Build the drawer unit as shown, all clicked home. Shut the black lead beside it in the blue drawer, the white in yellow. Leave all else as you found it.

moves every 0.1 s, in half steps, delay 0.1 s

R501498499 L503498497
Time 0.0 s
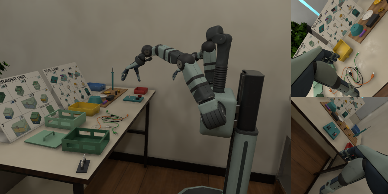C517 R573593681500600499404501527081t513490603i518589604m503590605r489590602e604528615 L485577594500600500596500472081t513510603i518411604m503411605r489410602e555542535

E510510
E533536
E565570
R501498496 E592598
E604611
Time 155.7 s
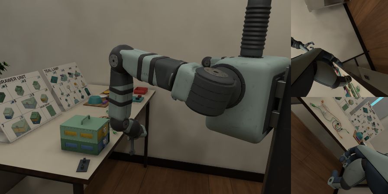C517 R556603571500600500404500529015t514520591i514559591m505537562r492534556e638540533 L494623489455562564418500443019t513482605i513439605m505463563r491466555e487528430

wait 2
B501496506
B502488516
B504478529
B506470540
B508462550
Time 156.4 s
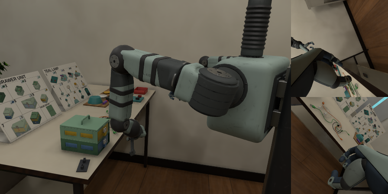C517 R550603574500600501403500523015t514520591i514559591m505537562r492534556e632540543 L493623488451562562422500438019t513482605i513439605m505463563r491466555e490528429

B510456559
B511450567
B513446573
B514443577
B514441580
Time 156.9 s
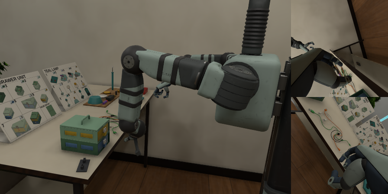C517 R524603583500600500400500500015t514520591i514559591m505537562r492534556e610540573 L489623487438562549438500421019t513482605i513439605m505463563r491466555e500528428

L499500498 B514441581
B514442580
B514444577
B513447572
B511452565
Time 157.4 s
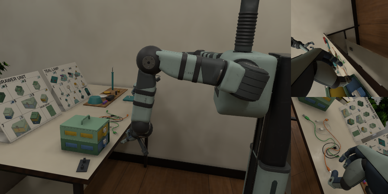C517 R494603586500600500404500474015t514520591i514559591m505537562r492534556e583540596 L485623484428562531461500408019t513482605i513439605m505463563r491466555e509528429

B509458557
B507465547
B506473536
B504482525
B502491513
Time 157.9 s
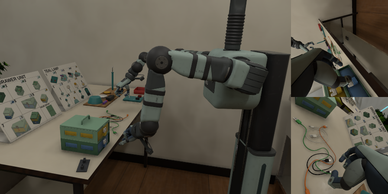C517 R470603583500600500411500455015t514520591i514559591m505537562r492534556e555540611 L482623480423562515480500402019t513482605i513439605m505463563r491466555e517528432

hold
hold
hold
hold
hold
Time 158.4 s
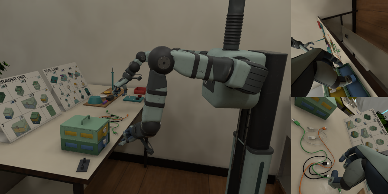C517 R469603581500600500412500453015t514520591i514559591m505537562r492534556e554540611 L482623479423562514482500402019t513482605i513439605m505463563r491466555e518528432

hold
hold
hold
R504512498 L476512501
R504532500 L450526508
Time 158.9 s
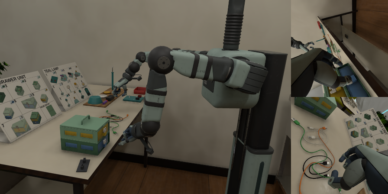C517 R468603582500600500412500453015t514520591i514559591m505537562r492534556e554540611 L481624480423562514482500402019t513482605i513439605m505463563r491466555e517529432

R502558500 L437532511
R502574500500498500500 L441530509500498500500
R504582500 L466518504
R506580498 L490504500
R506562498
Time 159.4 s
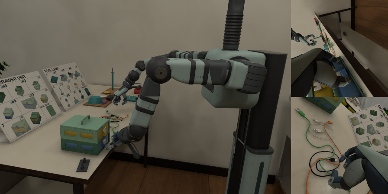C517 R469619582500600500412500453015t514520591i514559591m505537562r492534556e552544610 L468630482423562514482500402019t513482605i513439605m505463563r491466555e517536435

R506542498500498502500
R502522498
hold
hold
hold
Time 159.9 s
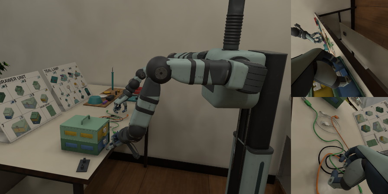C517 R469629582500600500412500452015t514520591i514559591m505537562r492534556e550548609 L468630482423562514482500402019t513482605i513439605m505463563r491466555e517536435

hold
hold
R502496498
hold
R502496498
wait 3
L496500506
L489498514500498502500
L483498517
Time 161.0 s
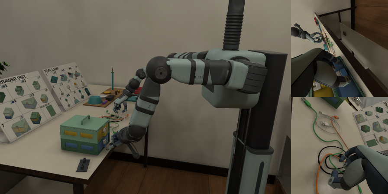C517 R469629582500600500412500452015t514520591i514559591m505537562r492534556e550548609 L467630483423562514483500402019t513482605i513439605m505463563r491466555e517537436

L481498513500498500500
L482498509
L486498503
L492498500
hold
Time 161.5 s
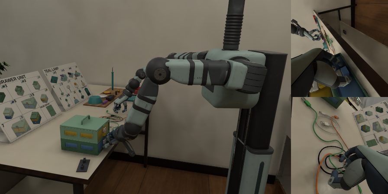C517 R469629582500600500412500452015t514520591i514559591m505537562r492534556e550548609 L463630486422562513484500401018t513482605i513439605m505463563r491466555e516538437

hold
Lt500498500i500501500
Lt500495500i500505500
Lt500495500
Lt500495500i500505500
Lt500496500i500505500
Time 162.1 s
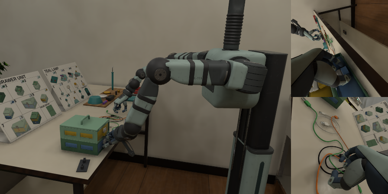C517 R469629582500600500412500452015t514520591i514559591m505537562r492534556e550548609 L463630486422562513483500401013t513478605i513442605m505463562r491466555e516538437

Lt500501500i500505500
Lt500501500i500505500
Li500506500
Lt500499500i500503500
Lt500494499i500505498m500500499
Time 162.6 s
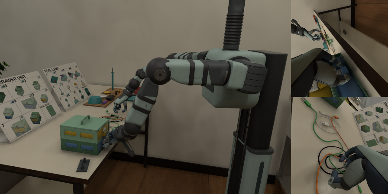C517 R469629582500600500412500452015t514520591i514559591m505537562r492534556e550548609 L463630486422562513483500401010t513478605i513448606m505463562r491466555e516538437

Lt501490497i501508496m500500497r500499498
Lt501487497i502511496r500500497
Lt500490497i501509497m500500497
Lt500495499i500505499m500500497r500500498
Lt500496499i500504499r500500498
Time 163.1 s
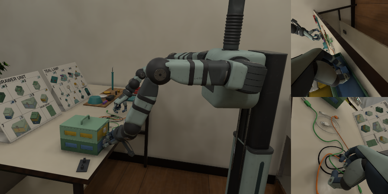C517 R469629582500600500412500452015t514520591i514559591m505537562r492534556e550548609 L462630486422562513484500401008t512476604i513449605m506463559r491466552e516538437

Li501505499m500500497
Lt501494499i501507498r500499498
R502500498t500502500i500498500 Lt501496499i501505498
R504508496 L506500498t501494499i501506498
R506520494t500504499i500496499m500500498r500500498 L516500497t500493498i501507498m500500499r500499499
R508530492500498500500t500499500i500499500m501500500r500500499 L530498493t500495499i500505499
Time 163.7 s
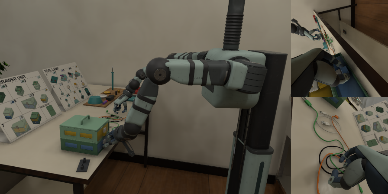C517 R469630582500600500412500452013t514522591i514557591m505537562r492534556e550548609 L463630486422561513484500401008t513476604i513449605m506463556r491465549e516538437

R508536492t500502499i500498499m500500499 L541498490
R508532494t500499500i500500501m500500501r500500501 L547498488m500500501r500500501
R504522496 L551498488
R502512498 L553498488
R504510498 L553500488
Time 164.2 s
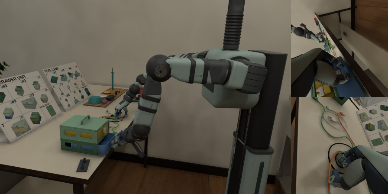C517 R470638581499600499413499451011t514522590i515555591m505536562r492534555e549551608 L475630483422562513484500401008t513477605i513449605m506463556r491464550e517535436

L551500488
Ri499502501 L551500488
Ri499503502 L547500490e501508484
L543500490
L532498492
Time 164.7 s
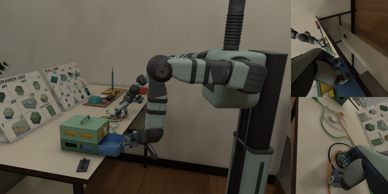C517 R470638581499600499413499451011t514522590i515555590m505537562r492534555e549551607 L487630480422562513484500401008t512477605i513449605m506463556r491464550e517536433

Rt500500501i499503503 L522498495
Ri499504503 L512500499
L504500498
R504508498i499504503
hold
R504506498t500502500i499501502
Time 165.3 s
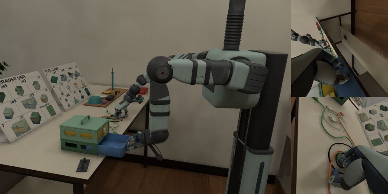C517 R470638581499600499413499451011t514523591i515555591m505537562r492534555e549551607 L490630480422562513484500401008t513477605i513449605m506463556r491464550e517536432

R504498498t500502499i500500501
R504488498t501505498i501497499m500500498r500500498e504500502
R504484502502500498500t501506497i501494498m500500497
R504486504t501506498r500500497
R504496502t500498502i499502502m500500502r500500501
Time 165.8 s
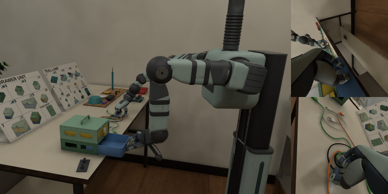C517 R470636581500600500413500451004t515528588i515551590m505537560r492534554e549551608 L490630480422562513484500401008t513477605i513449605m506463556r491464550e517536432

R504508500i499504502m500500502r500500502
R502514498
R500512498m500500501
Rt500499500
hold
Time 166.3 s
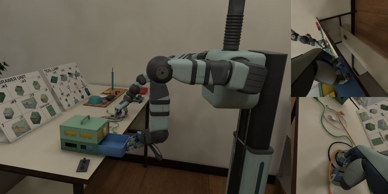C517 R470638582500600500413500451007t515525591i515553590m505536562r492534555e549552608 L490630480422562513484500401008t513477605i513449605m506463556r491464550e517536432

Ri500502502
hold
Rt500502500i500500502
R504500498t500505500i500497501
R504498498i500496501
Ri500495500
Rt500502500i501495500
Rt500502500i501495500
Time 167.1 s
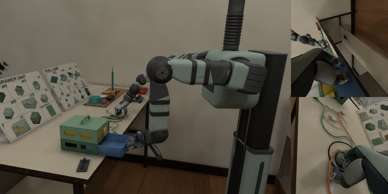C517 R470638582500600500413500451001t515529591i515549592m505536562r492534555e549552608 L490630480422562513484500401008t513477605i513449605m506463556r491464550e517536432

Rt500503500i501495500
Rt500503500i500495500
Rt500504500i500495499
Rt500504500i501495499
Rt500503499i500499499
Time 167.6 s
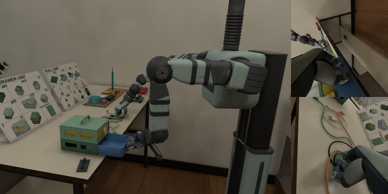C517 R471637582500600500413500451000t515532591i516544593m506536562r492534555e549552608 L490630480422562513484500401008t513477605i513449605m506463556r491464550e517536432

Rt500503498i501496498
Rt500506496i501493496m500500498r500500498
Rt501508496i502491495m500500497
Rr500500497
Rt501508496i502492495m500500497
Rr500500498
Rm500500497r500500498
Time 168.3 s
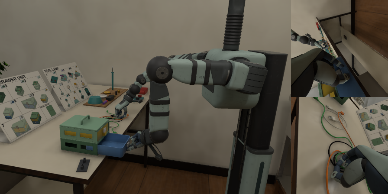C517 R471637582500600500413500451000t515532591i516544592m506537559r492534552e549552608 L490630480422562513484500401008t513477605i513449605m506463556r491464550e517536432

R502496498r500500498
R502490498m500500497r500500498
R502482498r500501498
R502476498m500500498r500501498
R500474498m500501498r500501498
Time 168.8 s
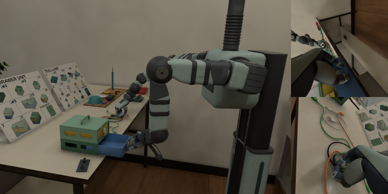C517 R471635582500600500413500451000t515532591i516544592m506537555r492534549e550551608 L490630480422562513484500401008t513477605i513449605m506463556r491464550e517536432

R498472496
R494472496r500501499
R494474496
R496482496r500501499
hold
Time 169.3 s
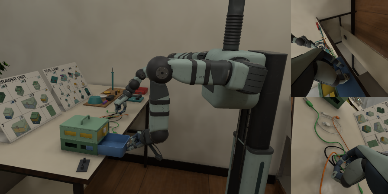C517 R469629581500600500413500451000t515532591i516544592m506538553r492536547e550548609 L490630480422562513484500401008t513477605i513449605m506463556r491464550e517536432

hold
hold
hold
hold
hold
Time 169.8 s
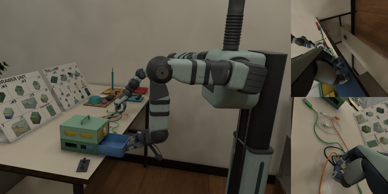C517 R469629581500600500413500451000t515532591i516544592m506538553r491536547e550548609 L490630480422562513484500401008t513477605i513449605m506463556r491464550e517536432

R500490498
R496480496
R490468494
R488460491
R486454491
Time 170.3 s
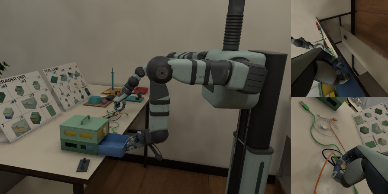C517 R468625581500600500413500451000t515532591i516544592m506538553r491536547e550547609 L490630480422562513484500401008t513477605i513449605m506463556r491464550e517536432

R486454491
R486454493
R486454493
R488454493e488494493
R492452494
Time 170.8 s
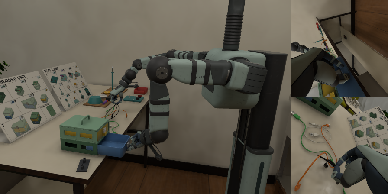C517 R463613579500600500413500451000t515532591i516544592m506538553r491536547e548543608 L490630480422562513484500401008t513477605i513449605m506463556r491464550e517536432

R498452496
R500448496
R502448498
R502448498
R502458498
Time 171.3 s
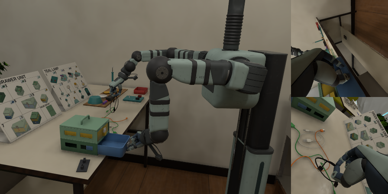C517 R462599579500600500413500451000t515532591i516544592m506538553r491536547e548538608 L490630480422562513484500401008t513477605i513449605m506463556r491464550e517536432

R502468498
hold
R502492498
R504498498
hold
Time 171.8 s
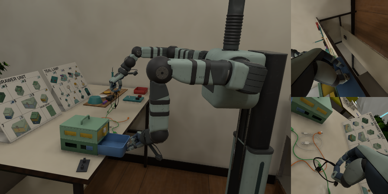C517 R462595579500600500413500451000t515532591i516544592m506538553r491536547e548537608 L490630480422562513484500401008t513477605i513449605m506463556r491464550e517536432

hold
R502498498
hold
hold
hold
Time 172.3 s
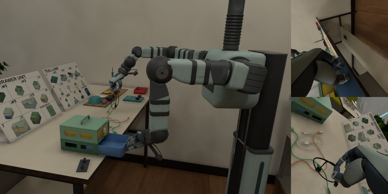C517 R462595579500600500413500451000t515532591i516544592m506538553r491536547e548537608 L490630480422562513484500401008t513477605i513449605m506463556r491464550e517536432

hold
hold
hold
hold
hold
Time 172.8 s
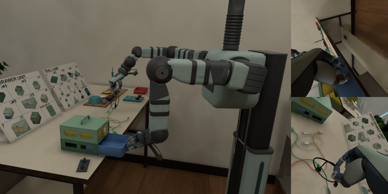C517 R462595579500600500413500451000t515532591i516544592m506538553r491536547e548537608 L490630480422562513484500401008t513477605i513449605m506463556r491464550e517536432

hold
hold
hold
hold
hold
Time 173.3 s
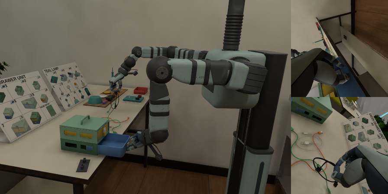C517 R462595579500600500413500451000t515532591i516544592m506538553r492536547e548537608 L490630480422562513484500401008t513477605i513449605m506463556r491464550e517536432

R508496498
R516492499
R526488499
R534486500
R540484502
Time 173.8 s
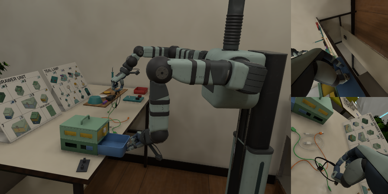C517 R466594579500600500413500451000t515532591i516544592m506538553r491536547e550537609 L490630480422562513484500401008t513477605i513449605m506463556r491464550e517536432

R542484500
R544486494
R549488488
R551490484
R553490482
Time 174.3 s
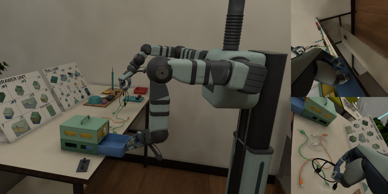C517 R477591578500600501413500451000t515532591i516544592m506538553r491536547e560537613 L490630480422562513484500401008t513477605i513449605m506463556r491464550e517536432

R553490482
R549490484
R539492488
R526494491
R514496493
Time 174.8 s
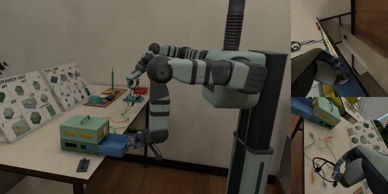C517 R489589575500600501413500451000t515532591i516544592m506538553r491536547e569538616 L490630480422562513484500401008t513477605i513449605m506463556r491464550e517536432

hold
hold
hold
hold
hold
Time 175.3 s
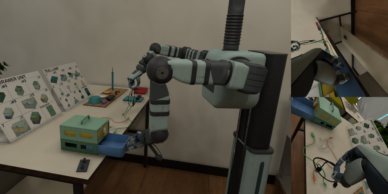C517 R489589574500600501413500451000t515532591i516544592m506538553r491536547e570538617 L490630480422562513484500401008t513477605i513449605m506463556r491464550e517536432

hold
hold
R494502500
R482504503
R470506509
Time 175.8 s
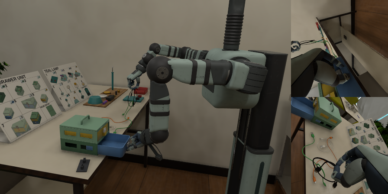C517 R488590575500600500413500451000t515532591i516544592m506538553r492536547e568538616 L490630480422562513484500401008t513477605i513449605m506463556r491464550e517536432

R459508510
R453510512
R453510512
R455508510
R457508510
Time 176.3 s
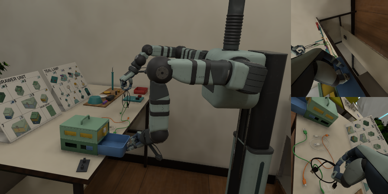C517 R477592578500600500413500451000t515532591i516544592m506538553r492536547e561537614 L490630480422562513484500401008t513477605i513449605m506463556r491464550e517536432

R459506510e461506484
R461506510
R464508508
R462506508
R462506508
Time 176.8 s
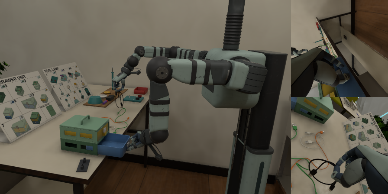C517 R466595581500600500413500451000t515532591i516544592m506538553r491536547e552537610 L490630480422562513484500401008t513477605i513449605m506463556r491464550e517536432

R466506508
R482510505
R496512504
R512514501
R522514499
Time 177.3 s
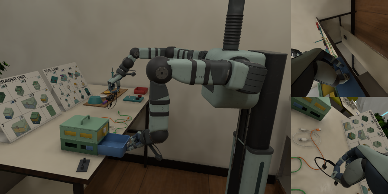C517 R460598583500600500413500451000t515532591i516544592m506538553r491536547e546538607 L490630480422562513484500401008t513477605i513449605m506463556r491464550e517536432

R526516499
R526516499
R520514499
R514508497
R508504498
